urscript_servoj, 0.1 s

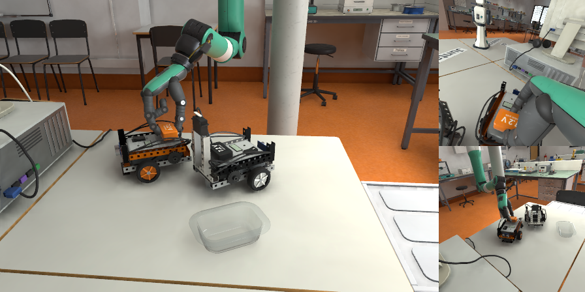R joints -79 -9 119 -20 -73 60, 213 471 113, -15 31 -94, 90 43 0, 20, tips 21 28 153, 23 83 154, 9 55 79. Camera -17 1306 479, 10 -89 -45, -99 -10 -2
servoj([-1.3780, -0.1581, 2.0755, -0.3409, -1.2794, 1.0405])
rq_move(212)
set_thumb([0.021, 0.028, 0.153])
set_index([0.023, 0.083, 0.154])
set_middle([0.009, 0.055, 0.079])

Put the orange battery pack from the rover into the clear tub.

servoj([-1.3771, -0.1552, 2.0941, -0.3380, -1.2998, 1.0317])
rq_move(245)
set_thumb([0.023, 0.052, 0.147])
set_index([0.026, 0.061, 0.148])
